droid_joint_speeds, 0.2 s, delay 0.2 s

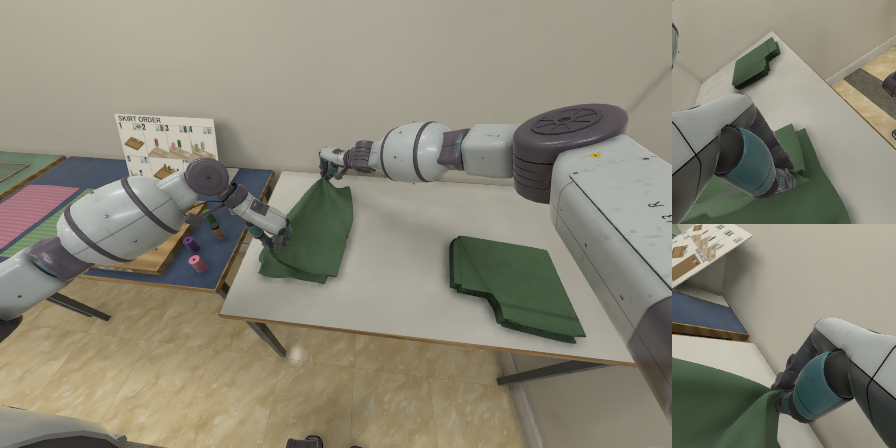R joints 110 15 -119 67 -131 7 -126, 926 128 106, 26 25 -93, 67 65 36, 0, tips 18 46 154, 31 61 154, 5 62 153. L joints 55 60 -39 117 93 -74 -48, 542 219 134, 0 0 -100, 0 100 0, 0, tips 19 -44 154, 26 -62 154, 6 -62 154. Torso joints 482. Base. Camera 192 8 662, 65 7 -76, 11 -99 0

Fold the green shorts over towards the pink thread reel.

[-0.04, -0.05, 0.00, -0.06, 0.00, 0.03, 0.00, 1.00, 0.000, 0.000, 0.000, 0.000, 0.000, 0.000, 0.000, 0.000, 0.000, -0.08, 0.03, 0.00, -0.06, 0.01, 0.05, -0.12, 1.00, 0.000, 0.000, 0.000, 0.000, 0.000, 0.000, 0.000, 0.000, 0.000, 0.000, 0.000, 0.000, 0.00]
